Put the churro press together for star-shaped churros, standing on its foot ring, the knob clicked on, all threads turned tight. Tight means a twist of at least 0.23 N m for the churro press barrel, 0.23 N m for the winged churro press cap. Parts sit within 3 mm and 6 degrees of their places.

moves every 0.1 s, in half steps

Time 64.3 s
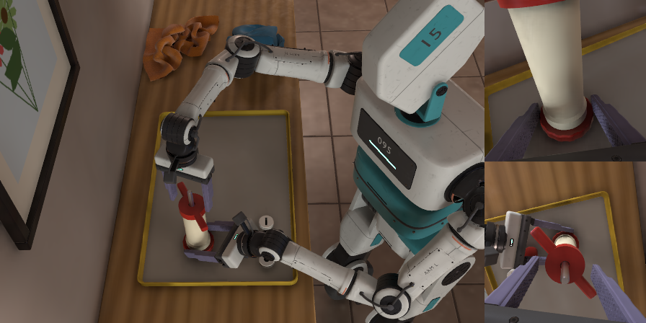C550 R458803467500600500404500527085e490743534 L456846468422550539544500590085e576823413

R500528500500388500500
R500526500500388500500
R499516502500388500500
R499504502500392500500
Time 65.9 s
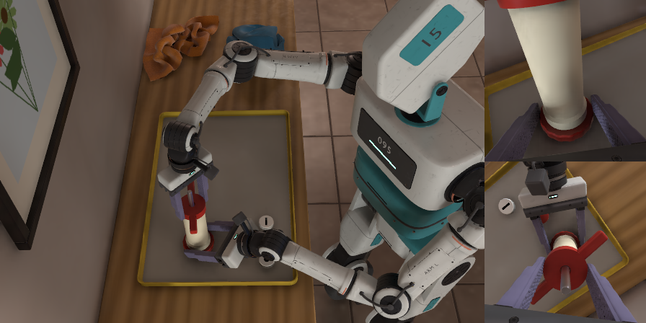C550 R458808467500600500422500437066e489747535 L456846468422550539544500590085e576823413

R498502499500608500500
R498502499500610500500
R498502499500610500500
R498502499500608500500e504488501
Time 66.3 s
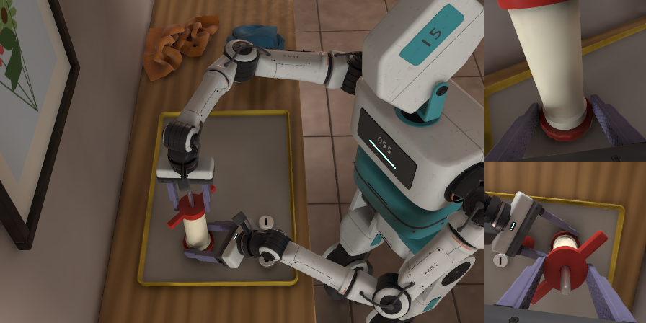C550 R458808467500600500401500516066e489747535 L456846468422550539544500590085e576823413

R498502499500608500500
R498502499500608500500
R498502499500608500500
R498502499499610502500
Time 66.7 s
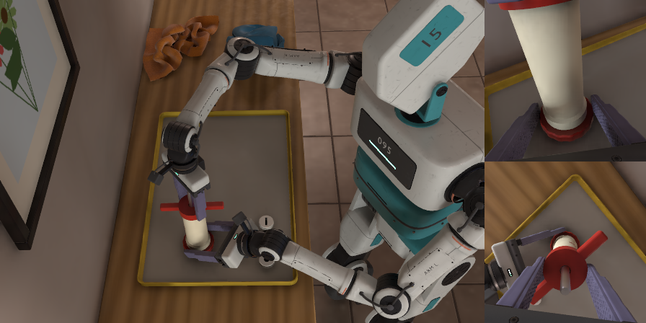C550 R458808467500600501446500584066e490745534 L456846468422550539544499590085e576823413

R498502499499610502500
R497502500500608500500
R497502500500608500500
R497502500499608502500e503486502
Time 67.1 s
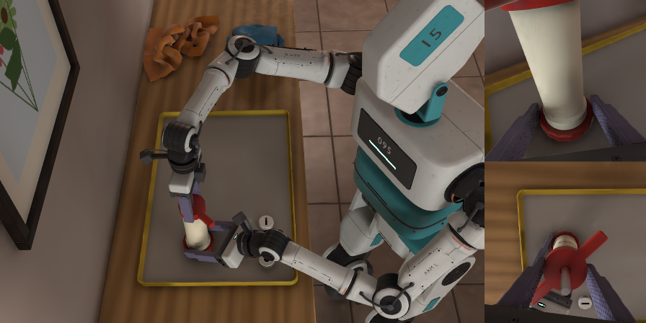C550 R458808467500600500526500596066e490743535 L456846468422550539544500590085e576823413

R497502500500608500500
R497502500500610500500
R497502500502610501500
R499502502502604501500
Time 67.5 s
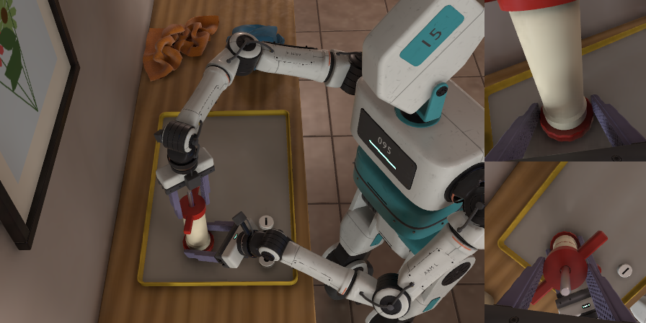C550 R458808467501600500589500545066e491741534 L456846468422550539544500590085e576823413

R499502502500580500500
R499502502500554500500
R499502502502528501500
R499502502502510501500
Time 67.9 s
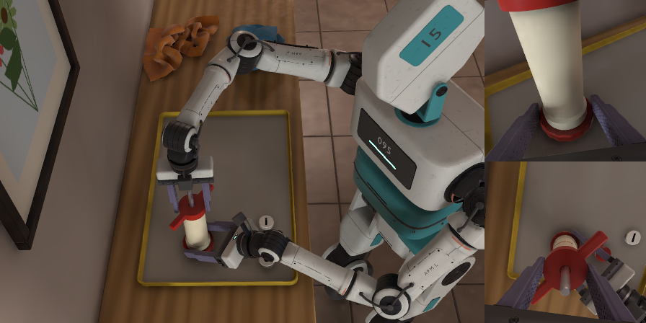C550 R458808467500600500600500504066e491740534 L456846468423550539545500589085e576823412

hold
hold
R499502502500512500500
R499502502500520500500
